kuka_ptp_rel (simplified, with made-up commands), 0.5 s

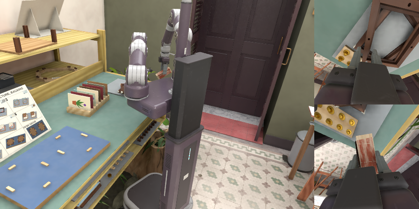R joints 30 17 26 103 0 33 -90, 374 -370 168, 1 0 -100, 86 -50 0, 51. L joints -44 56 12 69 0 44 97, 421 -158 69, -2 1 -100, 81 -59 -2, 33. Torso joints 791. Base. Camera -789 947 786, 60 -65 -46, -71 -70 6

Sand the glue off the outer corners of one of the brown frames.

R: PTP_REL {A1 0.01, A2 -0.05, A3 0.01, A4 0.05, A5 0.01, A6 -0.03, A7 -0.01}
R: GRIP(41.0)
L: PTP_REL {A1 -0.19, A2 1.63, A3 0.82, A4 -0.51, A5 -0.12, A6 -2.45, A7 0.27}
